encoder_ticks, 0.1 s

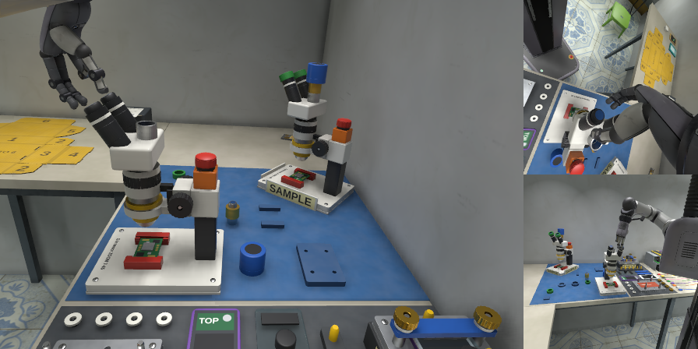R joints 122 63 82 134 -68 -82 -26, 335 -121 306, 16 -43 -89, -3 90 -44, 49, tips 12 8 104, 20 70 105, 5 70 105, -8 34 55. Torso joints 821. Base. Camera 63 -561 413, 79 46 -42, 53 -85 7
3432,2766,2986,3568,1279,1111,1754,49,12,8,104,20,70,105,5,70,105,-8,34,55,821,0,0,2048

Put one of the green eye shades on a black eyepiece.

3432,2759,2986,3566,1278,1113,1759,49,12,8,104,20,70,105,5,70,105,-8,34,55,821,0,6,2052
